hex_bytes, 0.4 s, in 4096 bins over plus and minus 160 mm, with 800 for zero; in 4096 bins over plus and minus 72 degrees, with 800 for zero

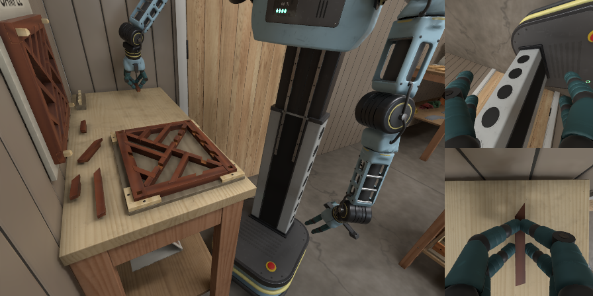R -377 292 997, -18 93 33, 88 0 48, 0, tips 19 -4 130, 19 8 130, -19 14 131, -19 -11 131. L 440 657 588, 6 80 60, -80 39 -45, 112, tips 19 66 131, 19 -66 131, -19 -66 131, -19 66 131. Base. Camera 1220, 3 52 85, 100 -6 0

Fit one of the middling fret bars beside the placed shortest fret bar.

7247D07188128067D8FFF800800800800800800800800800800800800800800800800800800000800800800800800800800800800800800800800800800
